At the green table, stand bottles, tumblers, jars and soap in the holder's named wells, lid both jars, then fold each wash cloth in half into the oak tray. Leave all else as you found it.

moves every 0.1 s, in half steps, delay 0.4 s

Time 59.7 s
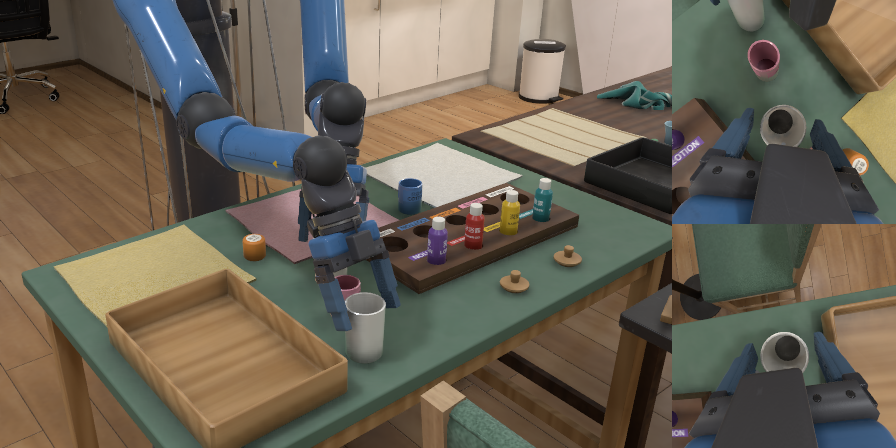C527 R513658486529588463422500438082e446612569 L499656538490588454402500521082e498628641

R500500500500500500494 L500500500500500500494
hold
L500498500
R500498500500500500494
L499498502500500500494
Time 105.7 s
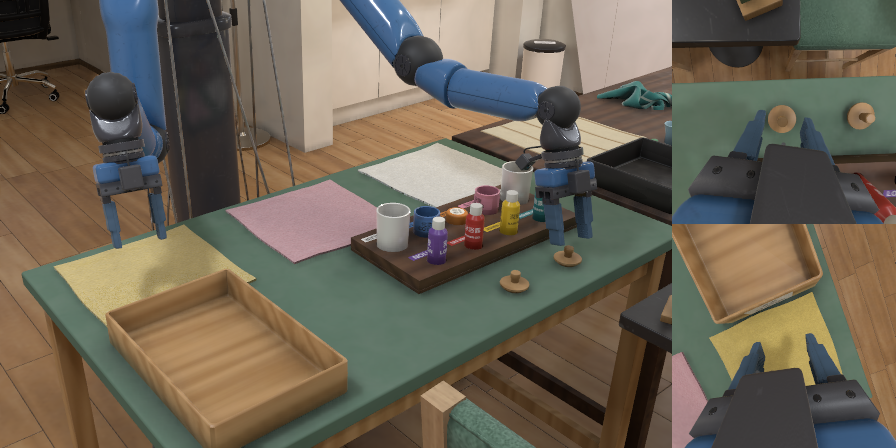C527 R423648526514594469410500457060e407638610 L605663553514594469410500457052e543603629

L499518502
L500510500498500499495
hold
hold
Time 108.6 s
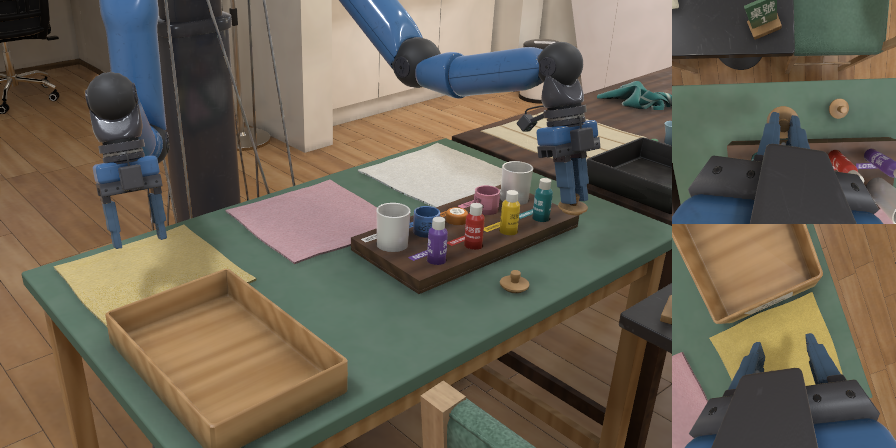C527 R423648526514594469410500457060e407638610 L604643555515594469410500457016e542604630

L449502572502496501500
L447504571500496500500
L447502568500494500500
L451502566
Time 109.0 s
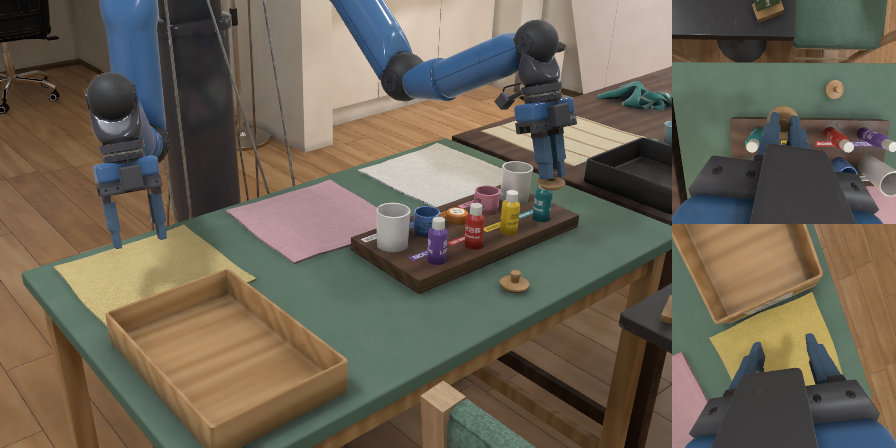C527 R423648526514594469410500457060e407638610 L596638567516594469411500454016e537613636

L460508556502496501500
L469516542
L478526529
L483532520
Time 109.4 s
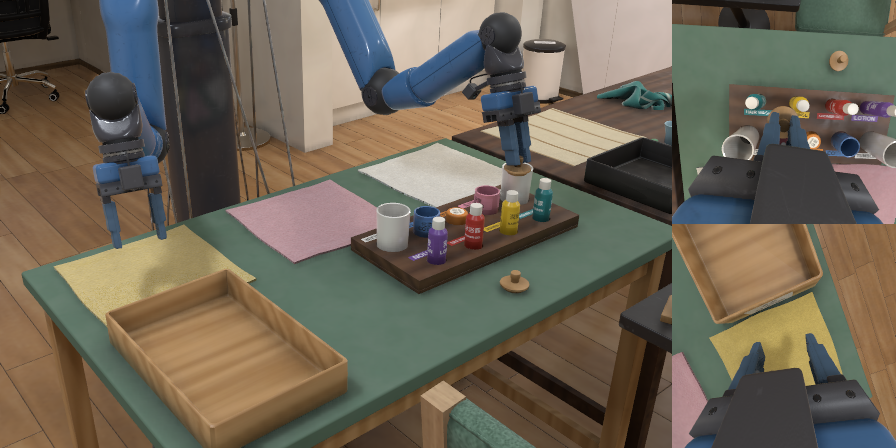C527 R423648526514594469410500457060e407638610 L584638582518594470413501451016e528624647

L486534517
L488532514
L492526509
L496518505
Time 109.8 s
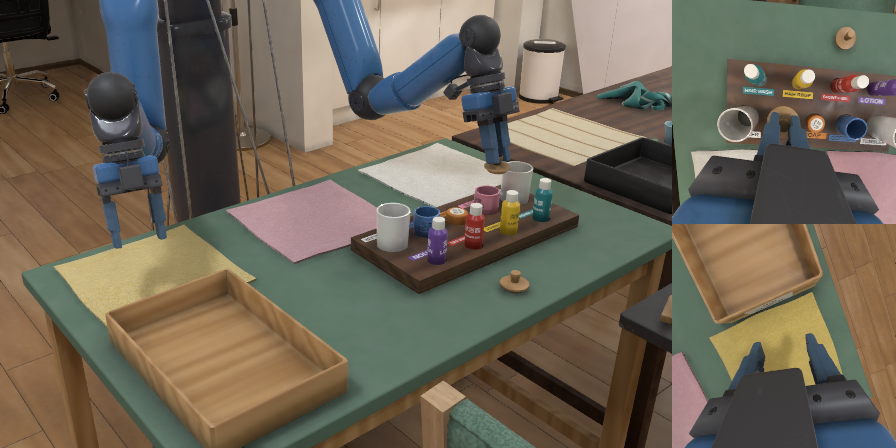C527 R423648526514594469410500457060e407638610 L578642591518594471414500450016e521630655

L499514502
L499514502
L499512502
L500510500
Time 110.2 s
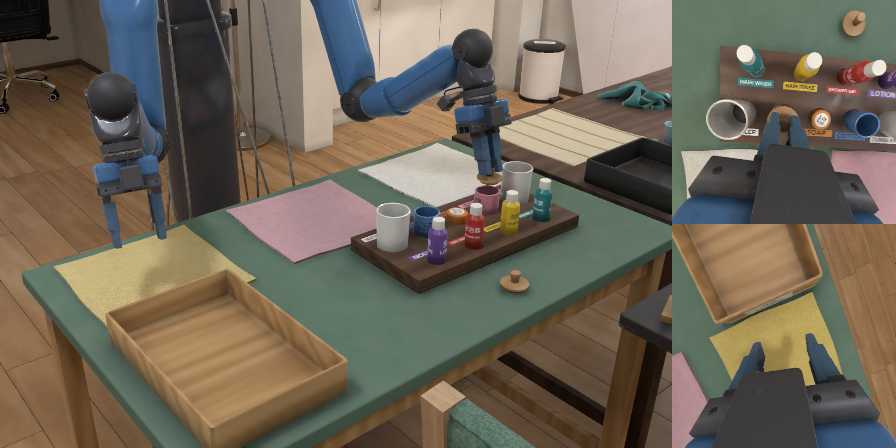C527 R423648526514594469410500457060e407638610 L576648593518594471414500450016e517632659

L500506500
hold
hold
hold
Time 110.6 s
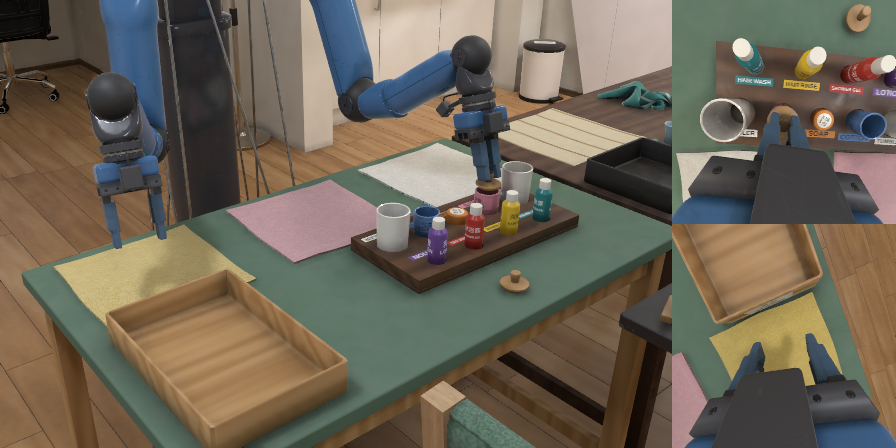C527 R423648526514594469410500457060e407638610 L576651593518594471414500450016e515633661

hold
L500502500
L500506500
L500508500
L500506500
L500504500501500498500
L499504502
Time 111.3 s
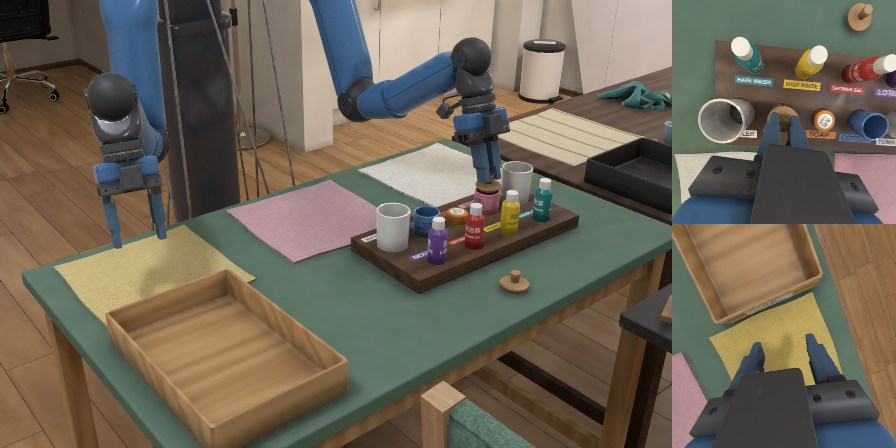C527 R423648526514594469410500457060e407638610 L576652593518594471414500450016e515633661

L499506502
L500504500
L500504500
L500504500
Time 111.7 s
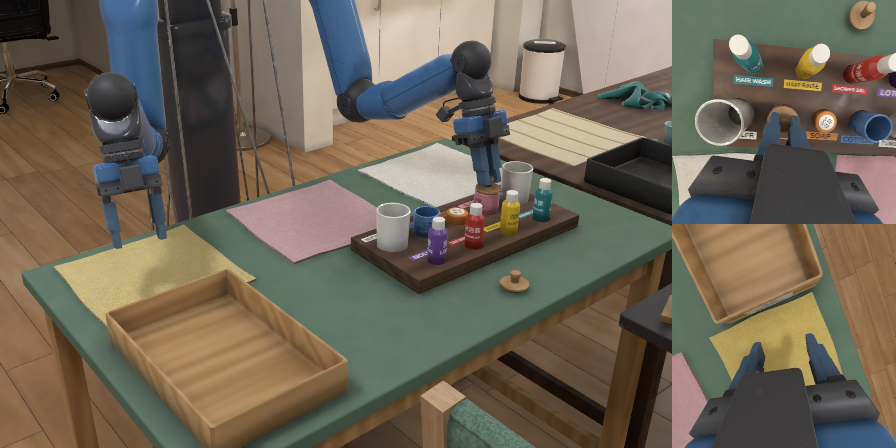C527 R423648526514594469410500457060e407638610 L576653593518594471414501450016e515633661

L500506500
L500508500
hold
hold
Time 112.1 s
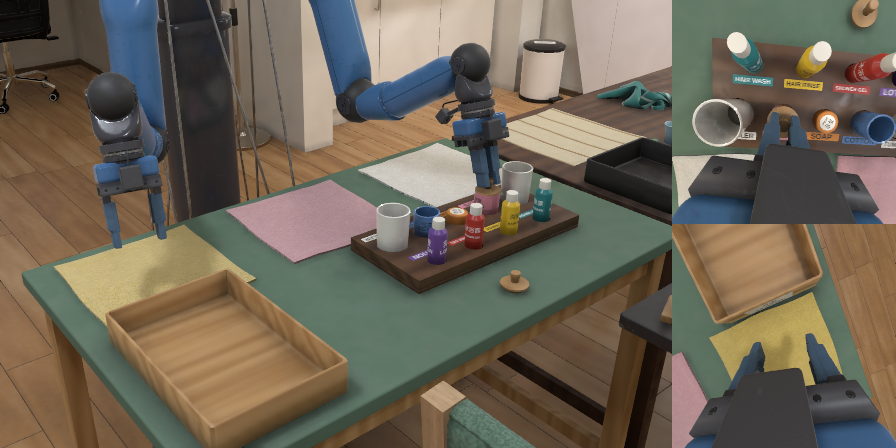C527 R423648526514594469410500457060e407638610 L576654593518594471414501450016e514633661

hold
hold
hold
L500510500
L500512500
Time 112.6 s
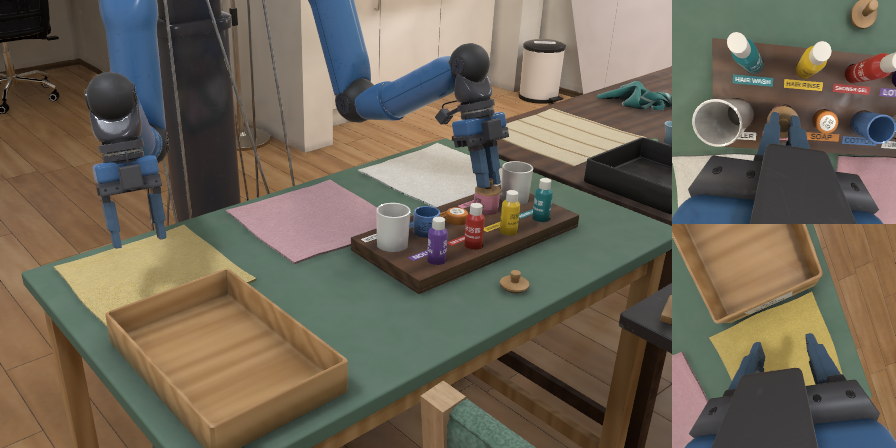C527 R423648527514594469410500457060e407638610 L576654593519594471414501450016e514633662

L500514500
L500516500
L500518500
L500520500
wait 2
L500514500
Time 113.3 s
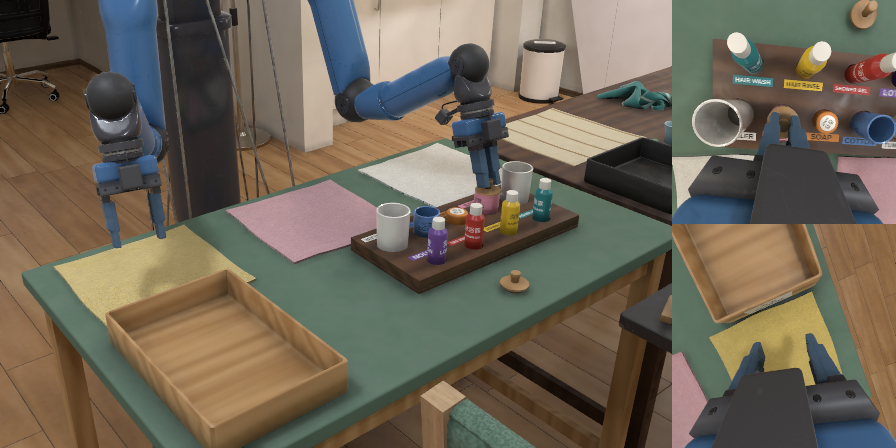C527 R423648527514594469410500457060e407638610 L576655593519594470414502450016e514634662

L500510500
L500504500
L499500502
L499494502
L500492500
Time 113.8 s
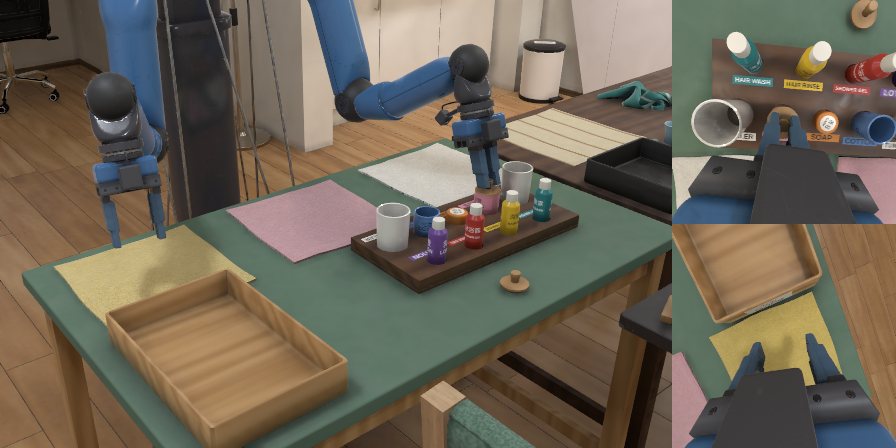C527 R423648527514594469410500457060e407638610 L576655593519594470414501450016e514634662

L500492500
hold
hold
hold
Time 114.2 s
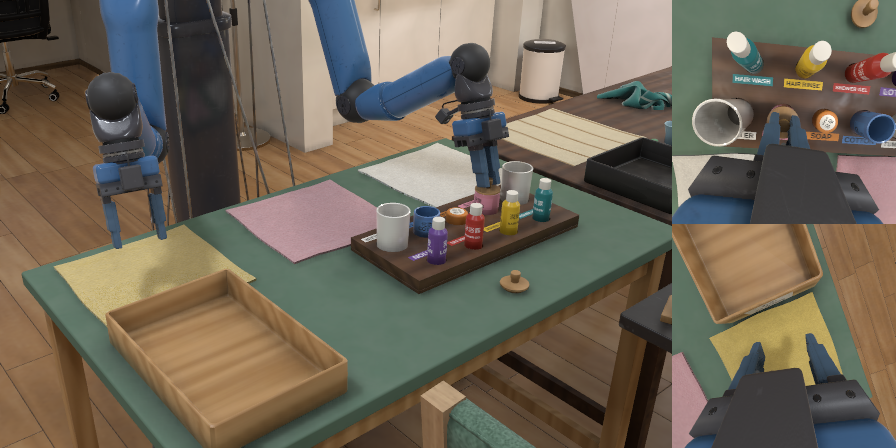C527 R423648526514594469410500457060e407638610 L576654593518594471414501450016e514634662

hold
L500500500
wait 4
L500502500
L500504500
L500506500
L500506500
hold
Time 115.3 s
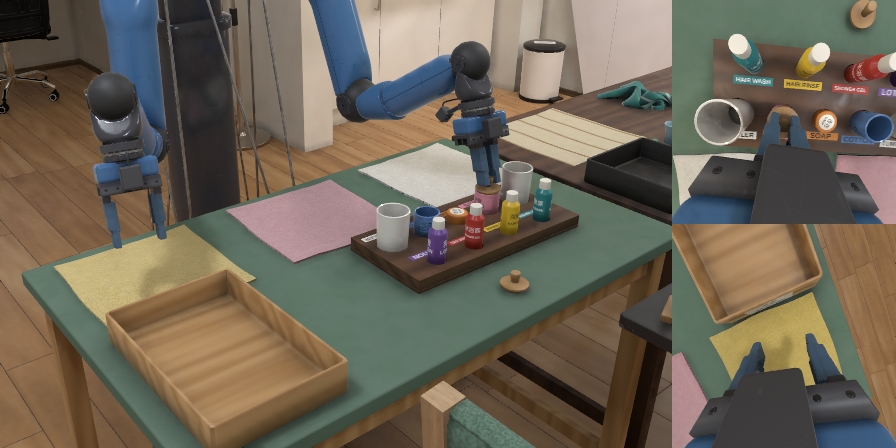C527 R423648526514594469410500457060e407638610 L576653593518594471414501450016e514633661

hold
hold
hold
L499502502
